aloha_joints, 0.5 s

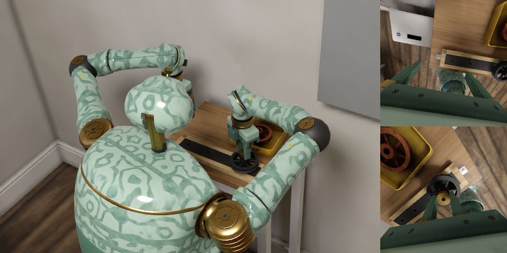R joints 119 7 -104 94 -102 92 -107, 465 28 87, -1 0 -100, -29 -96 0, 29. L joints 121 65 -92 121 144 -120 106, 435 287 153, -1 0 -100, 13 -99 0, 110. Torso joints 216. Base. Camera -486 -813 1294, 50 57 -65, 69 -71 -9
[2.105, 1.132, -1.609, 2.120, 2.520, -2.099, 1.846, 1.00, 2.086, 0.120, -1.812, 1.648, -1.784, 1.612, -1.861, 0.26, 0.216, 0.000, 0.000, 0.000]

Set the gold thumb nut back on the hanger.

[2.105, 1.130, -1.609, 2.119, 2.521, -2.100, 1.847, 1.00, 2.038, 0.133, -1.764, 1.648, -1.855, 1.674, -0.770, 0.17, 0.216, 0.000, 0.000, 0.000]
